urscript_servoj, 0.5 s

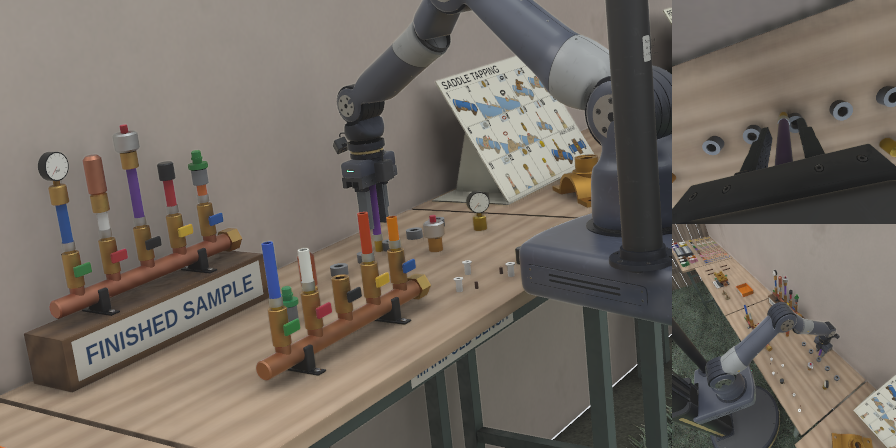R joints -6 61 61 0 59 -8, 632 57 62, 0 -1 -100, 25 -97 1, 38. Torso joints 507. Base. Camera -971 1297 562, 79 -57 -24, -60 -79 -13
servoj([-0.1012, 1.0578, 1.0597, -0.0075, 1.0239, -0.1457])
rq_move(167)
set_torso([0.507])
set_base([0.000, 0.000, 0.0000])

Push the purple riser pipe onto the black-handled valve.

servoj([-0.1003, 1.0627, 1.0576, -0.0074, 1.0204, -0.1466])
set_base([0.000, 0.000, 0.0001])
